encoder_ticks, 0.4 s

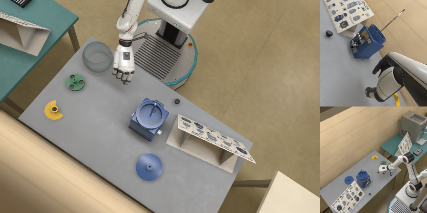R joints 11 27 131 -49 -38 19, 583 18 872, 24 -5 -97, 75 65 15, 34, tips 21 28 177, 21 105 178, 8 62 105, -14 57 94, -30 56 84. Torso joints 591. Base. Camera 1071 332 2263, -31 -4 -95, -53 84 14
2170,2360,3543,1493,1618,2266,34,21,28,177,21,105,178,8,62,105,-14,57,94,-30,56,84,591,0,0,2048

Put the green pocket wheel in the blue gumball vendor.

2170,2361,3541,1486,1620,2273,35,21,27,177,22,104,178,8,62,105,-14,56,94,-29,55,85,591,96,-36,2048
